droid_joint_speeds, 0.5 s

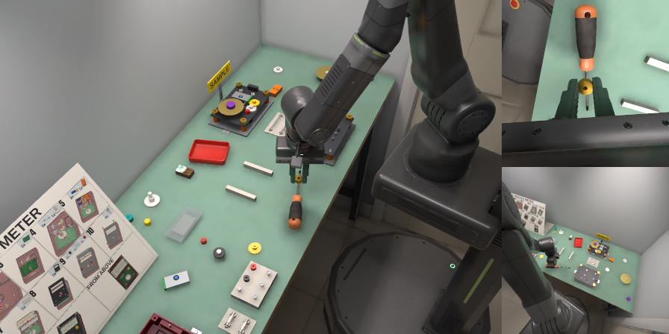R joints -55 34 114 1 32 -69, 313 251 99, 0 0 -100, 83 55 0, 17. Torso joints 492. Base. Camera -84 889 947, 45 -51 -73, -79 -61 -5

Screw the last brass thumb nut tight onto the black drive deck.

[0.62, -0.14, 0.38, -0.01, -0.25, -2.44, 1.00, 0.000, 0.000, 0.000, 0.000]
